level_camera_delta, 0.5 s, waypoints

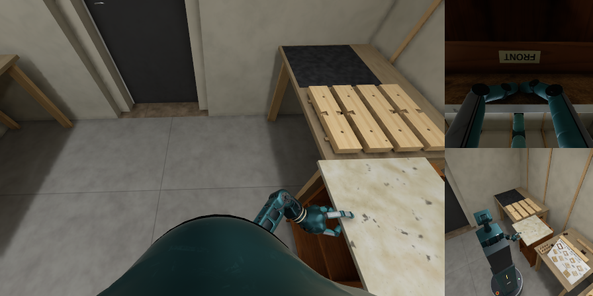R 439 691 181, 100 1 4, -3 -50 87, 14, tips 0 -11 147, 10 6 148, -21 12 152. Base. Camera 747, 0 82 58, 100 0 0

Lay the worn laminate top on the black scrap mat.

R485499500501500499522t500481505i517510504m495503499 B500500500
